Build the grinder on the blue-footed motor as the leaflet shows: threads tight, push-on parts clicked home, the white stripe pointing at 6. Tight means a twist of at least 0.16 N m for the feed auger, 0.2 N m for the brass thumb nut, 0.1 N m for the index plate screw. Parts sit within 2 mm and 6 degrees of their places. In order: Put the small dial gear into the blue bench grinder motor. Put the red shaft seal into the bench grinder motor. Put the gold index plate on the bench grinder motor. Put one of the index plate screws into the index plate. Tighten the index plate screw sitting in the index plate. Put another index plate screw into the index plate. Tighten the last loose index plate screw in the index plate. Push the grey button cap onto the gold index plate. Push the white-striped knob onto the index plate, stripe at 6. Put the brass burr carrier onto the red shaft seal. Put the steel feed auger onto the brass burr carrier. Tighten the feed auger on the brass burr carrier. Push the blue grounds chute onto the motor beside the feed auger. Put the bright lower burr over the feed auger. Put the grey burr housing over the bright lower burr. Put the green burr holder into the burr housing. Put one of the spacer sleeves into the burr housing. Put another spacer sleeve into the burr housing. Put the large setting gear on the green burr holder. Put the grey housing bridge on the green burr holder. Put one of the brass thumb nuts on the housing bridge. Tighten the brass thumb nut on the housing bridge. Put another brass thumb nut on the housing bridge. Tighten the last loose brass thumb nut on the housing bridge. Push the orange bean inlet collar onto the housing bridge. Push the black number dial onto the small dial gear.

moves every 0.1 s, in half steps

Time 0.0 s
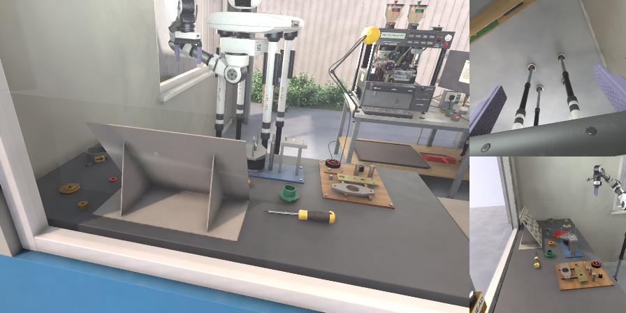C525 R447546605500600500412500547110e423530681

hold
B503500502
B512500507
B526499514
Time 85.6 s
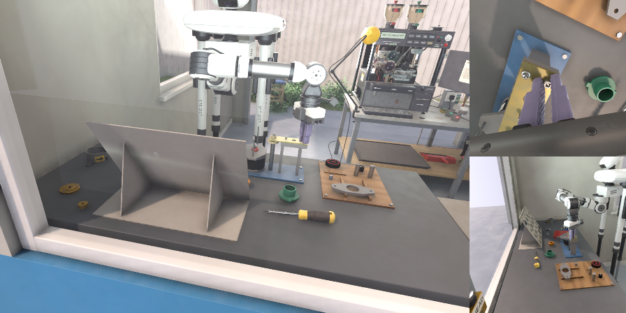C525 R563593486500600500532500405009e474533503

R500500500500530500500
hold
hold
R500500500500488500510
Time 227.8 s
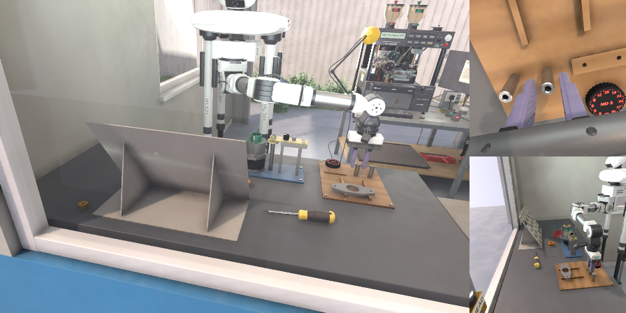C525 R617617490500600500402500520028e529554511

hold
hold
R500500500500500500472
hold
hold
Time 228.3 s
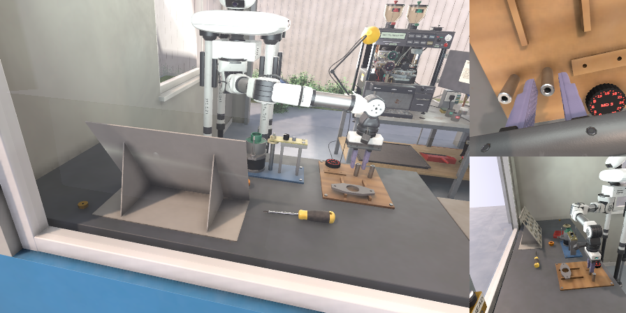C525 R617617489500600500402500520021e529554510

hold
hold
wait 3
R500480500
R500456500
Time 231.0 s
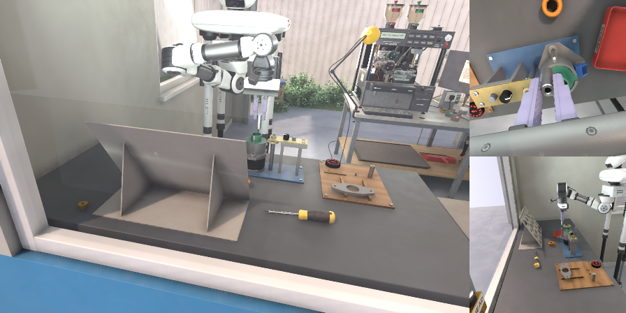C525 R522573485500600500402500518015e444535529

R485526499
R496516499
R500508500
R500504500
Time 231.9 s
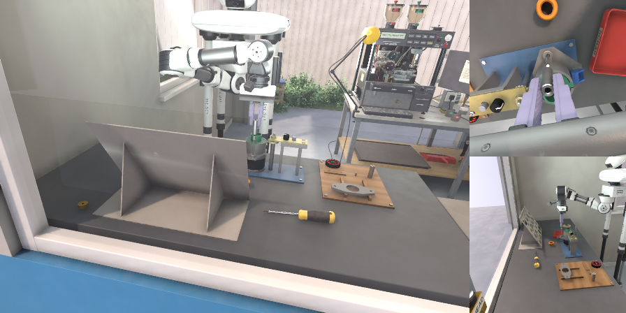C525 R519578485500600500402500518015e442537529

R500512498
R500510500
R500510500
R500510500
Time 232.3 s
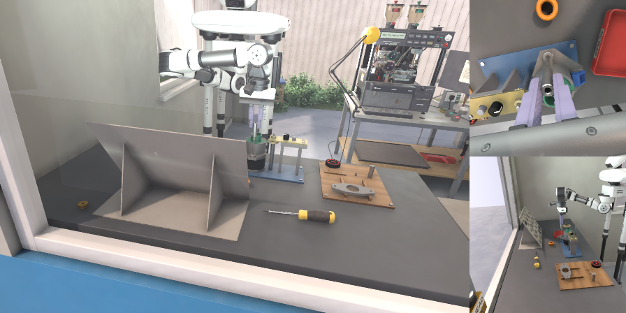C525 R519581485500600500402500519015e442538529

R500510500
R500508500
R500506500
hold
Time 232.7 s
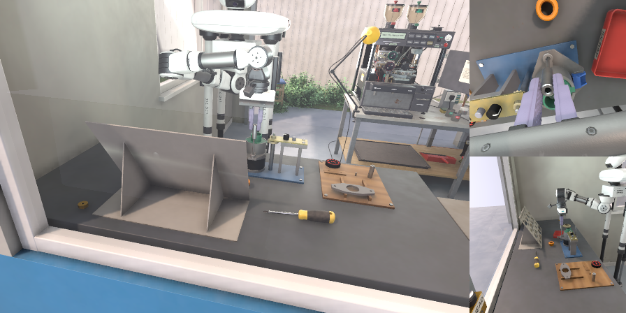C525 R519582485500600500402500518015e442539529

hold
hold
R500516500
R500534500
R500550500
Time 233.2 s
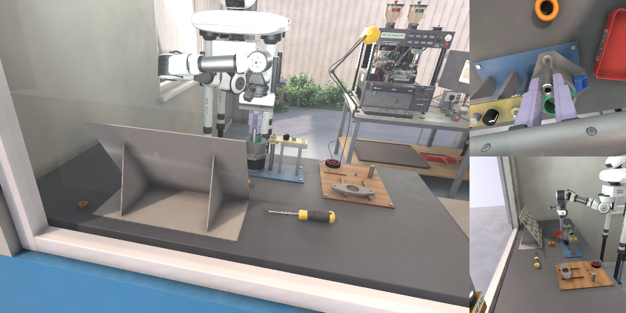C525 R519587485500600500402500518015e441540529

R500552500
R500548500
R500540500
R500526500
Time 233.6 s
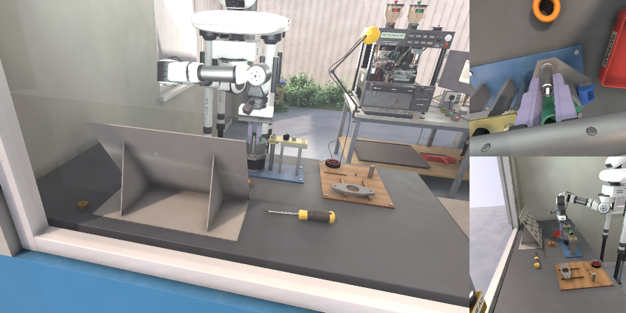C525 R519595485500600500402500518015e440545528

R500514500
R500506500
hold
hold
R500500500500500500510
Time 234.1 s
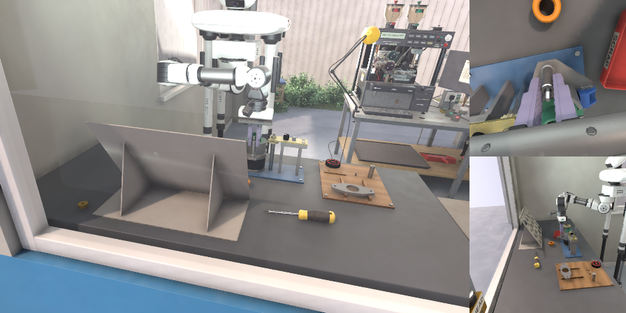C525 R519597485500600500402500518015e440546528

R500500500500500500507
hold
hold
hold
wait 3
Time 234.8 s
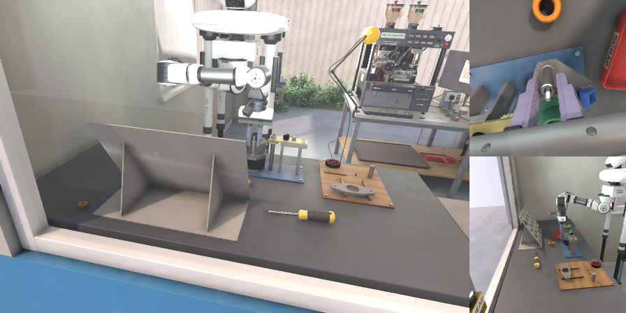C525 R519597485500600500402500518022e440546528

R500478500
R502456500
R516432501
R535426502
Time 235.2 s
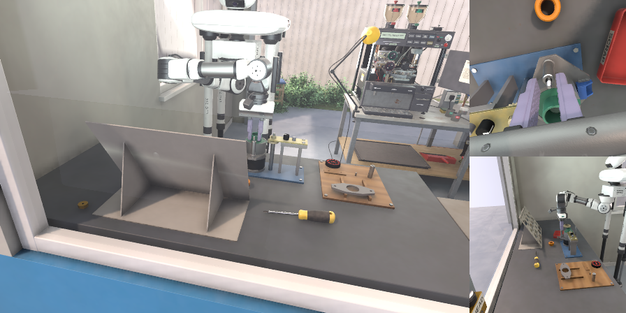C525 R520589485500600500402500519022e441542528

R569446501
R598476502
R623502503
R631516504500500500506
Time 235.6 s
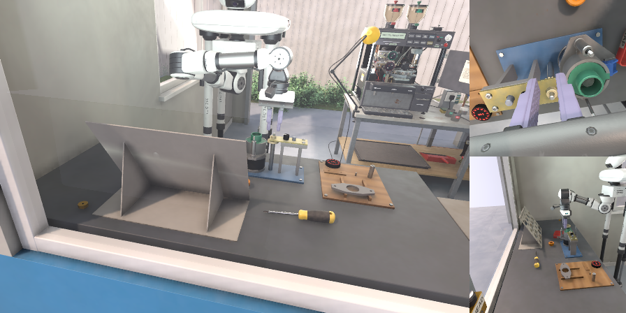C525 R535582485500600500402500518022e456537520

R635522503
R637524503
R637522503
R637524503
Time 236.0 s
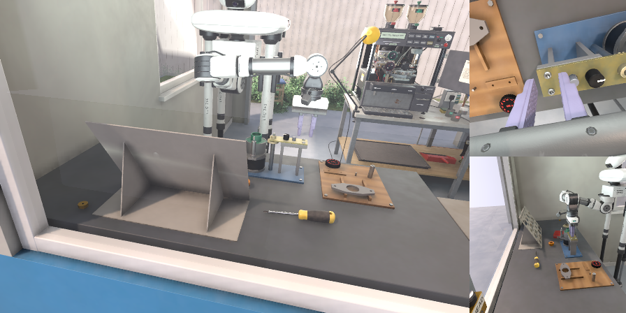C525 R566587486499600500402499519028e480538510

R637524503
R637524505
R637522503
R637522503
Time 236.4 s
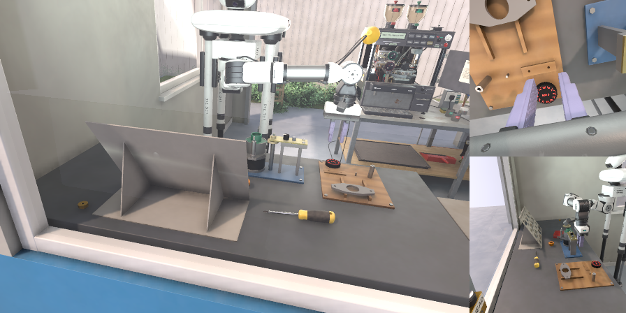C525 R594591486499600500402499519028e507540508

R637524503
R633528503
R618538502
R598550502
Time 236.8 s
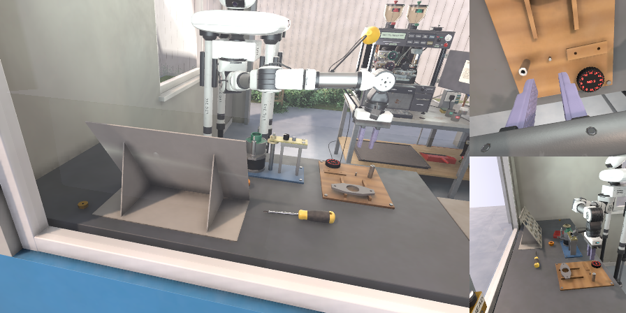C525 R618596487499600500402499518028e535546514

R563558498
R532556498
R511542496
R504524497
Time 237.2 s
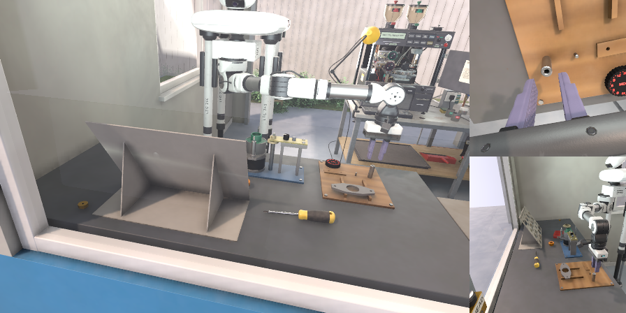C525 R630607487500600500402500518028e545552518

R500510498
hold
hold
hold
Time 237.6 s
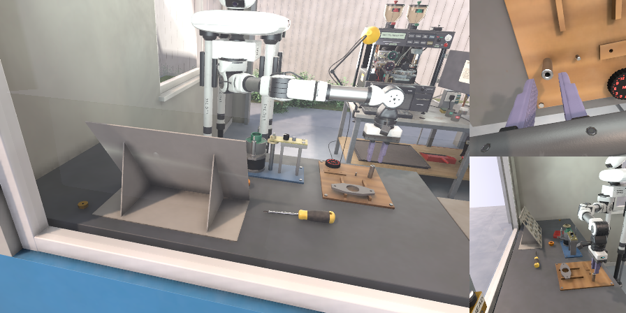C525 R630609487500600500402500518028e544553518

R500516498
R499530496
R499540496
R500536498
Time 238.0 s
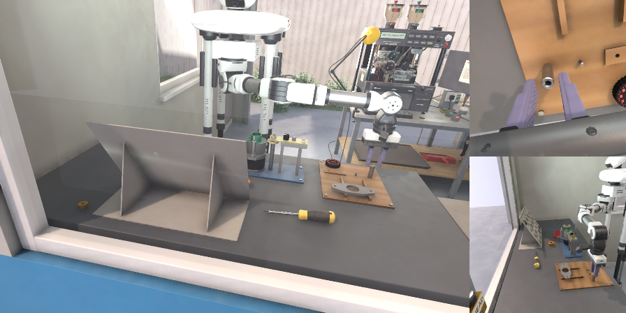C525 R630615487500600500402500518028e544555518

R500526500
R500514500
R500506500
hold
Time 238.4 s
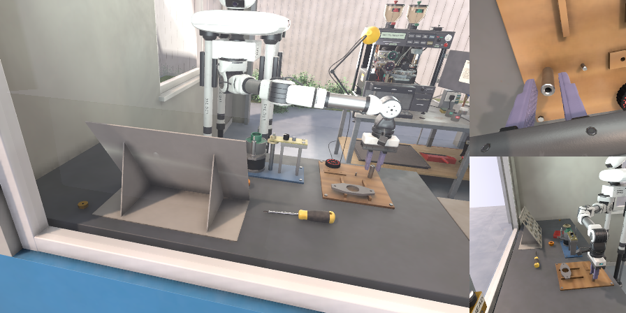C525 R630617487500600500402500518028e544557517

R500500500500500500472
hold
hold
hold
hold
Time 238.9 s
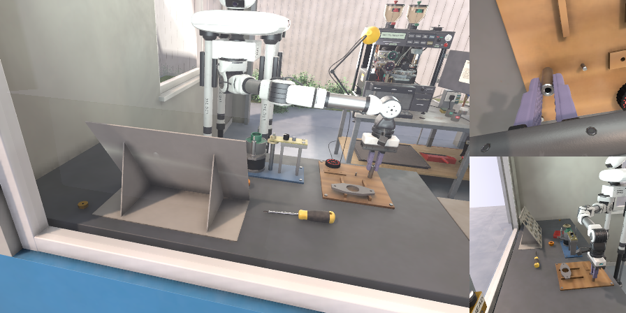C525 R630617487500600500402500518015e544557517

hold
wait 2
R500480502
R498456502
R488434502
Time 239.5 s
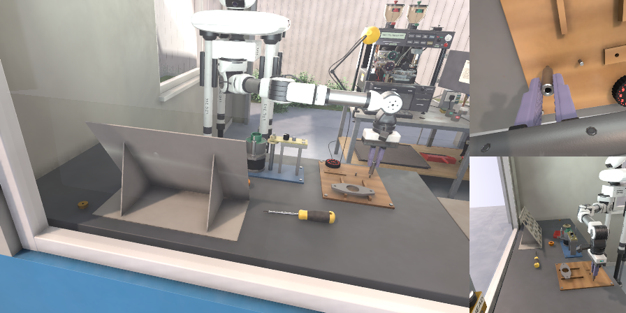C525 R629612487500600500402500518015e544555517

R472426505
R441434513
R411450523
R387462527
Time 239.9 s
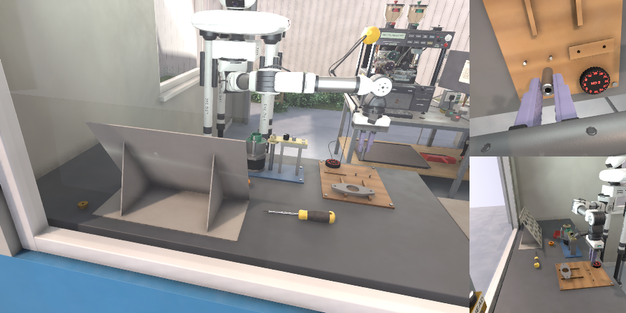C525 R616600490500600499402501518015e531547512

R377466529
R373466530502498502500
R374466532
R374466532
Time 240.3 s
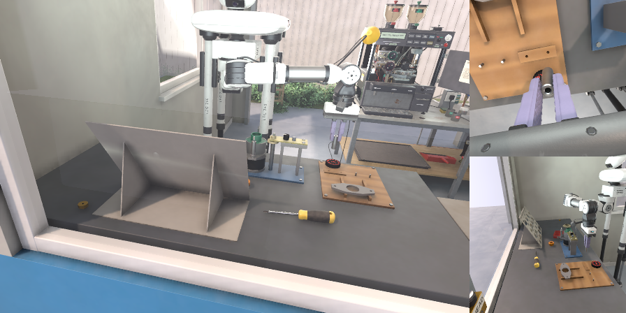C525 R594593496500600499402500518015e504540508

R374466532
R371466530
R371466530
R373466530
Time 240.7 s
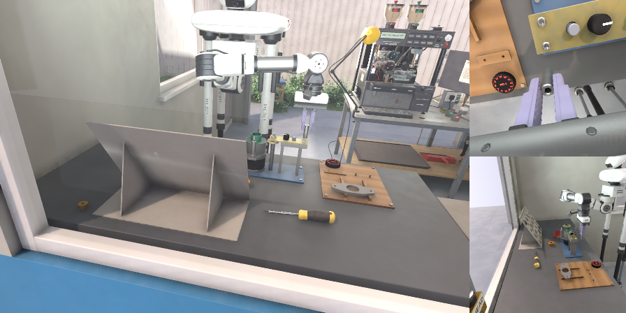C525 R568587502500600499402500518015e478536511

R374466532
R374466532
R373466530
R383468528502498500500e397500566
